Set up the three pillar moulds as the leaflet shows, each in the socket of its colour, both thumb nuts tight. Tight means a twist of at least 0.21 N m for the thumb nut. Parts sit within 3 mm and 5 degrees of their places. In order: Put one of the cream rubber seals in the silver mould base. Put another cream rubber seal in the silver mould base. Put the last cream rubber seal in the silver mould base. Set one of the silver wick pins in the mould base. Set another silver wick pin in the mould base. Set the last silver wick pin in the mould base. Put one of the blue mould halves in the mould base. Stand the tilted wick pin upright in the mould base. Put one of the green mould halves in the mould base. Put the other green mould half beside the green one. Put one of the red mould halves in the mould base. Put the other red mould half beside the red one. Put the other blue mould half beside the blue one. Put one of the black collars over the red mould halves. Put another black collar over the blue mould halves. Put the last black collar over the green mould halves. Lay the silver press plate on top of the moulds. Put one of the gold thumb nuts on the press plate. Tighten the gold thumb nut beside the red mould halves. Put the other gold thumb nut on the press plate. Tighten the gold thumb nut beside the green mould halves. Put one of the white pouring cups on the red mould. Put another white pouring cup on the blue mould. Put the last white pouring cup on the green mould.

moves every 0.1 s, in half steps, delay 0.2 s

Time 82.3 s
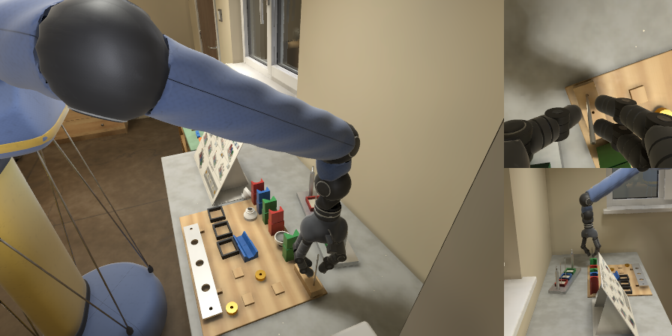C532 R538650373495600496400495504014t500481677i515517678m485518678e462508327

Rt500505500i500494500m500495500
hold
Rt500505500i500494500m500495500
Rt500505500i500494500m500495500
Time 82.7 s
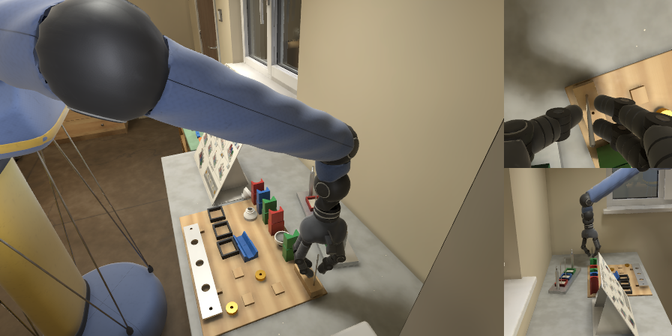C532 R538650373495600497400495504007t500485677i515513679m485514678e462508327

Rt500505500i500495500m500495500
Rt500502500i500498499m500498500
Rt500503499i500496499m500497499
Rt500503498i500496498
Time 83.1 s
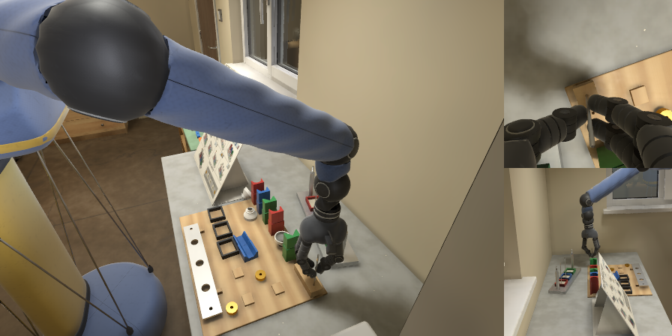C532 R538650373495600497400495504000t500489677i515509679m485509678e462508327

Rt500504498i500495498m500497499
hold
hold
hold
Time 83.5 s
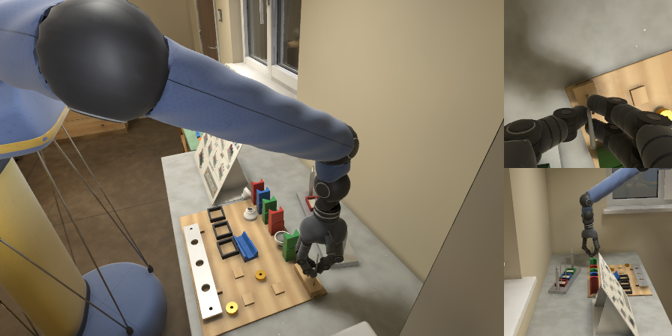C532 R538650373495600497400495504000t500491676i515508678m485507677e462508327

hold
R496496500
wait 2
R498496500
hold
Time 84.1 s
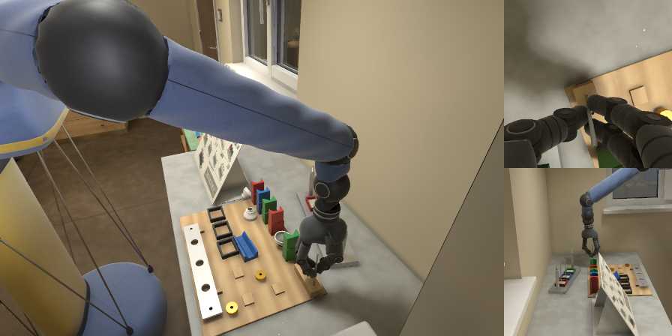C532 R538650373495600497400495504000t500491676i515508678m485507677e462508327

R498494500e507500512
R498490500
R498484500
R496482500
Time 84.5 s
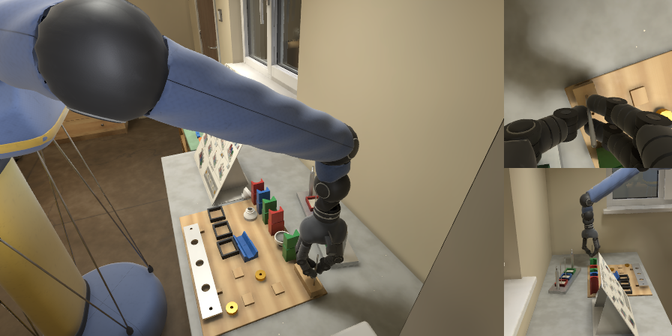C532 R538650373495600497400495504000t500491676i515508678m485507677e462506327

R498478500
hold
hold
hold
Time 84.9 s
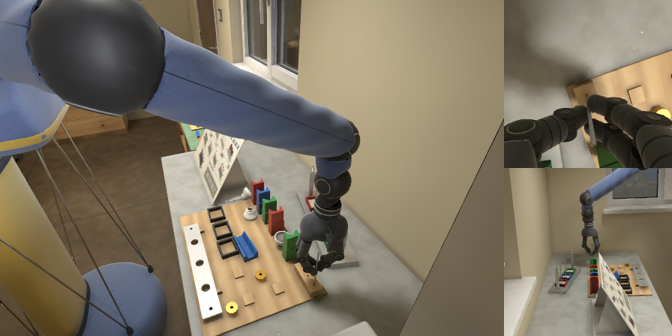C532 R538647373495600497400495504000t500491676i515508678m485507677e461505326

R498486502
R496476502
R498464502
R500454506
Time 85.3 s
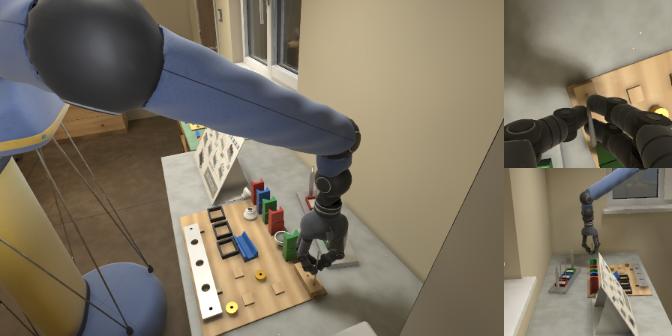C532 R538645373495600497400495504000t500491676i515508678m485507677e461504325

R507442518500498500500
R516434533500496500500
R527424550500494500500
R536418564498494502500
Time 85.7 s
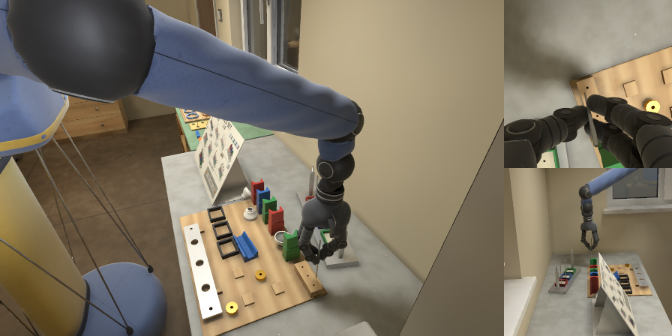C532 R540633377496600497400496502000t500491676i515508678m485507677e461500325

R545414577498492502500e541464574
R547420583500490500500e541462584
R547436583500490500500e540472586
R547456581498490500500e540492592
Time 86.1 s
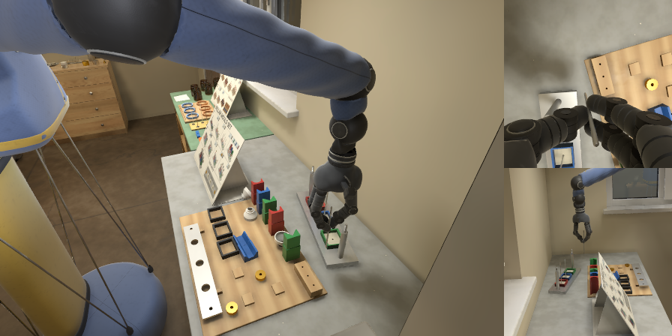C532 R549618391495600497400495497000t500491676i515508678m485507677e467492337

R543494575498490500500e540514598
R536532568500492500500e536530592
R532570556500494500500e530552586
R525588546500494498500
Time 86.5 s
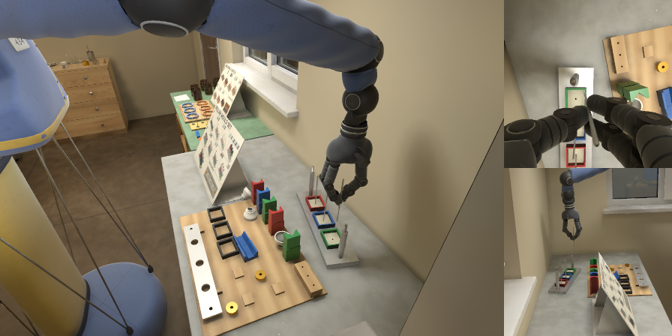C532 R559618408495600496401494490000t500491676i515508678m485507677e475492355

R516592533
R514572523
R505554514500498498500
R501534508
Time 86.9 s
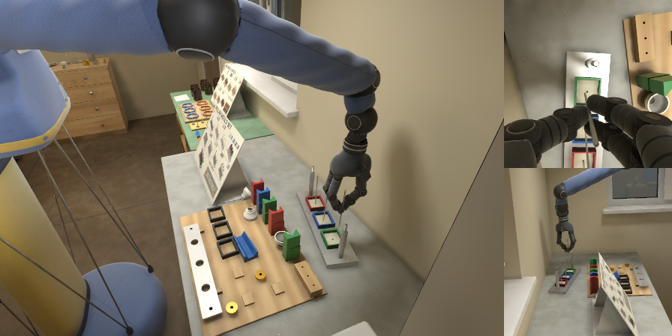C532 R563635414495600496401494487000t500491676i515508678m485507677e479504369

R496514504
R496502500
R496498498500500498500
hold
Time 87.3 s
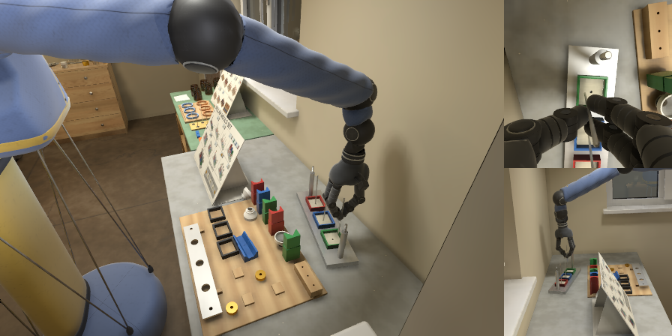C532 R563640415495600496401495487000t500491676i515508678m485507677e479507371

hold
hold
R492500503
R488506503
R484512503
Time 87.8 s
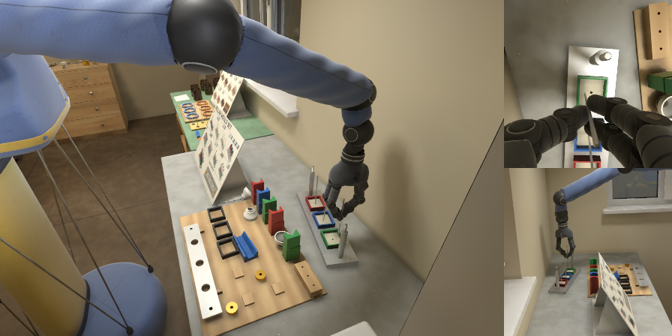C532 R563640415496600496401495486000t500491676i515508678m485507677e479507370

R482514503
R484516503
R488514501
R492510501
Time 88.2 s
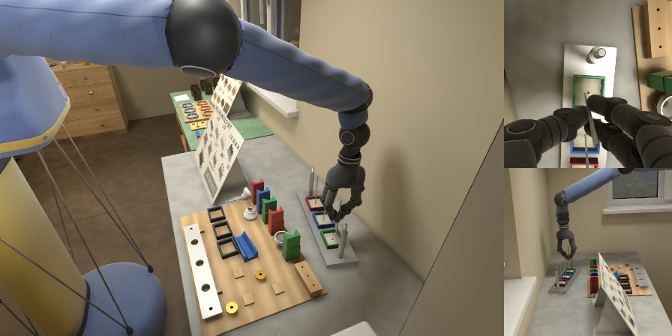C532 R561643415496600496401495487000t500491676i515508678m485507677e478509369

R496506500
R496504502
R496502500
hold
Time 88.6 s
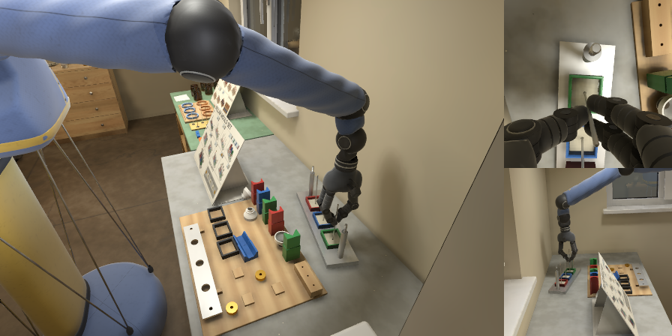C532 R560646415496600496401495487000t500491676i515508678m485507677e478510369

R498496500
hold
hold
R498500502
